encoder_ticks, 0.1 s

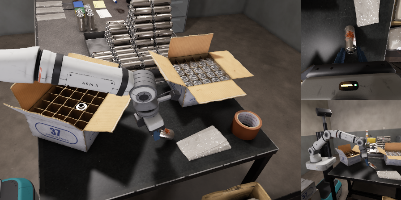R joints -80 54 54 8 59 162, 171 751 874, -7 24 -97, 100 8 -5, 37. Torso joints 390. Camera 659 524 1498, -68 29 -67, 33 94 6
1142,2658,2665,2135,2723,3892,37,390

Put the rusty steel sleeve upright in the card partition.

1139,2661,2613,2135,2730,3859,35,390
